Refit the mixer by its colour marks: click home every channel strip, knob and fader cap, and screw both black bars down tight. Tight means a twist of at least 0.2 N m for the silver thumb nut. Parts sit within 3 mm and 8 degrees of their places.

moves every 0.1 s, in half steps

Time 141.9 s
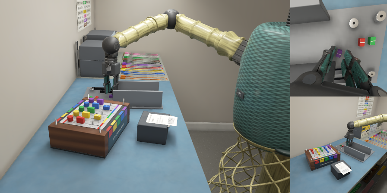C522 R463618554500600500405500532028e543533639

hold
hold
hold
R500506498
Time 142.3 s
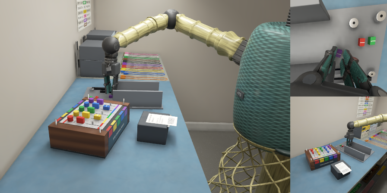C522 R463618554500600500405500532021e543533639

R500516498500502502500
R500524498500504502500
R500526500
R500520500
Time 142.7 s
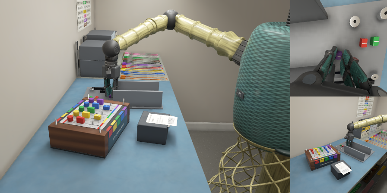C522 R462622554500600500406500534021e542534639

hold
R502500498
hold
hold
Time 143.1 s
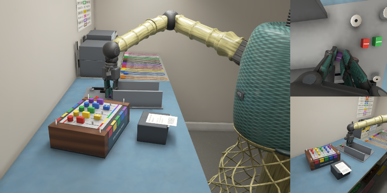C522 R463623554500600500406500534021e542534639

R500500500500500500479
hold
hold
hold
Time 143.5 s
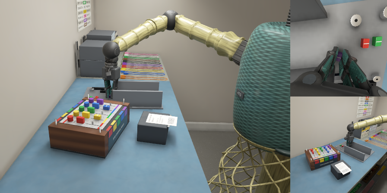C522 R462624554500600500406500534014e542534639

R502482498e502500502
R501454496500502500500e506490503
R502428486500508500500e506474497
R505412473500514498500e503462490
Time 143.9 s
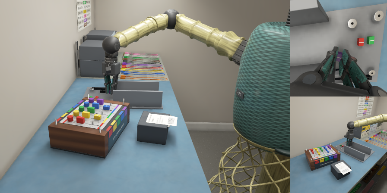C522 R463615553500600500407500536014e543532639

R504408455500522498500e495456478
R506414439500534500500e485454466
R510430422502546500500e476452453
R510448408500552498500e468454442
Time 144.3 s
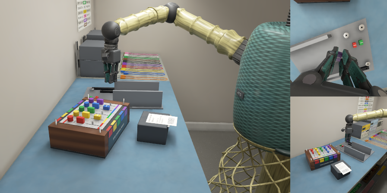C522 R464597541500600500419500558014e540522632

R511466400500556498500e465458436
R513478395500558500500e465462432
R512488394500560500500e464464426
R512496394498562500500e464466422
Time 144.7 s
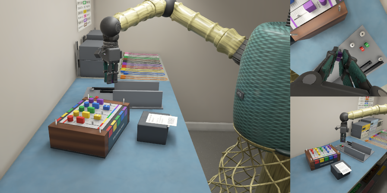C522 R467592519500600501450499587014e532513617

R513500395498562500500e467468420
R513502395500562500500e469470415
R513504395500560500500e470472413
R513506397498558500500e475474415
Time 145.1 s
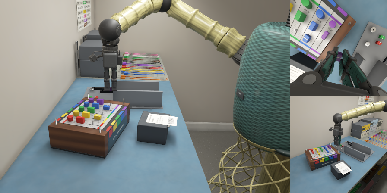C522 R469592499501600501489499599014e525506598

R513512412498552500500e478480424
R508516434500540500500e484488442
R505514463500522500500e489496465
R502508486498510500500
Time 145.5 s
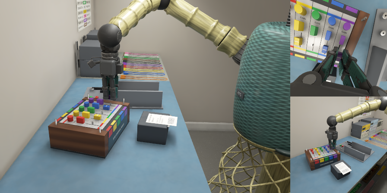C522 R471595481501600501523499597014e522503584

R500500498
hold
hold
R500508500
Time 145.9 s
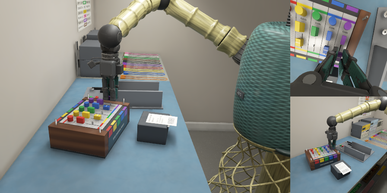C522 R471595481501600500525500597014e522504585

R502518500
R502522500
R500520500
R500522500
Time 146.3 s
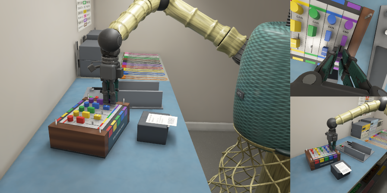C522 R471599481501600500525500597014e521505584

R502528500e492516499
R502528498e492518499
R502532500
R502534500
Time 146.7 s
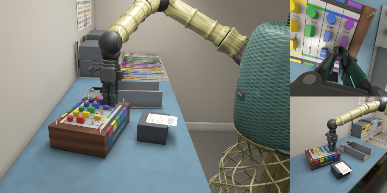C522 R471601481500600500525500597014e520506584

hold
hold
R502526500
R502516500
R502506500
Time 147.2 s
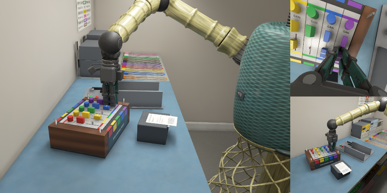C522 R471601481500600500525500597014e520506584

R502498500
R502496500
hold
hold
R502496498500498500511
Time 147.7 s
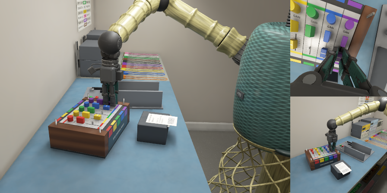C522 R471601481500600500525500597014e521505584

hold
R502496500
hold
R500482500e501500504
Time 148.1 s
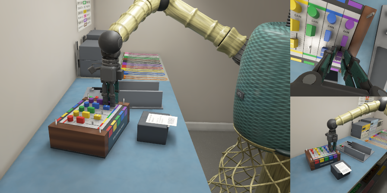C522 R471601481500600500524500597025e521505584

R500452500e509488507
R497438508500486500500e514484514
R491446525500462500500e512496529
R485464538500444500500e507510539
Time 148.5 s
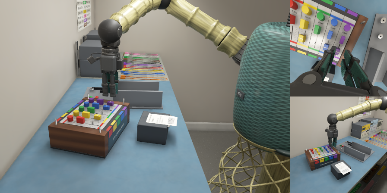C522 R470590483500600500511500599025e523503588

R483486543500438500500e503522542
R485496542500436500500e501528540
R485500540500436500500e503526538
R485500540500436500500e503526536
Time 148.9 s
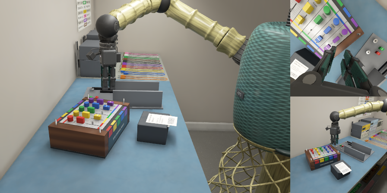C522 R467588492500600500470500595025e524508597

R485502542502436500500e503528536
R486502544502436500500e505526536
R485502542500436500500e507526535
R485502542500434502500e506524533
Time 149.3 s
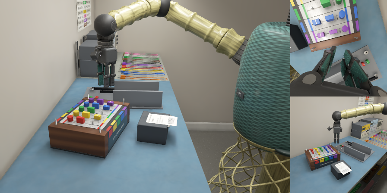C522 R464588502501600500425501566025e525514604

R485502542500434502500e506524533
R487504540500436500500e506524531
R485506540500436500500e508522529
R485506542500436500500e508522527
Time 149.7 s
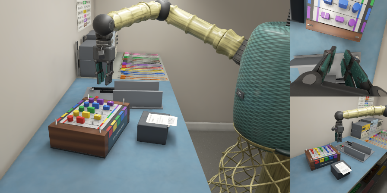C522 R460589511500600500403500523025e526519611

R487506542502436500500e508524527
R487508542502436500500e508524527
R485510542500436502500e508524527
R485510540500434502500e510522527
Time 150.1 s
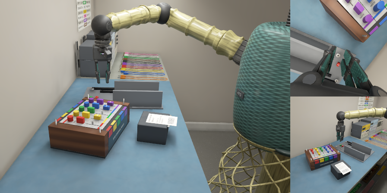C522 R457591520500600500403500476025e528524617

R485512542500436500500e509522525
R485514542500436500500e509524525
R485516540500436500500e509524525
R485520542500436500500e509524523
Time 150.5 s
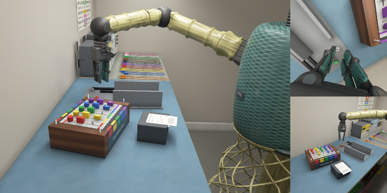C522 R454594530500600500425500433025e530530623

R485526542500436502500e507524519
R485530542500434502500e509526523
R487536540502434502500e507528519
R487550540502438500500e507532519
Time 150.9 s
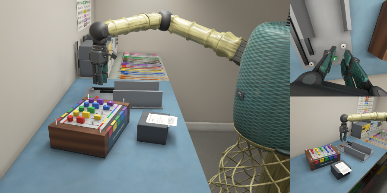C522 R451600539500600500465500406025e532535628

R487568538500442500500e504538518
R488574530500454500500e502538514
R494566517500474500500e499528506
R499544504500488502500e498518502
